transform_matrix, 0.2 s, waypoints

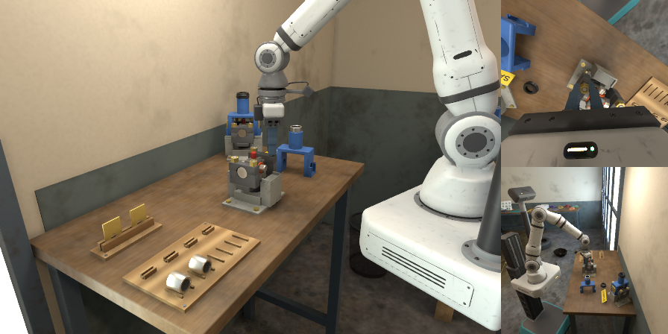R 411 244 134, 0 0 -100, -84 55 0, 16. Base. Camera -253 770 407, 77 -53 -36, -57 -82 -2
matrix: -0.549 -0.836 -0.002 0.411 -0.836 0.549 0.004 0.244 -0.002 0.004 -1.000 0.134; gripper: 0.016
base: 0.000 0.000 0.000

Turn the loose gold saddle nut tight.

matrix: -0.634 -0.774 -0.002 0.411 -0.774 0.634 0.004 0.244 -0.002 0.004 -1.000 0.132; gripper: 0.024
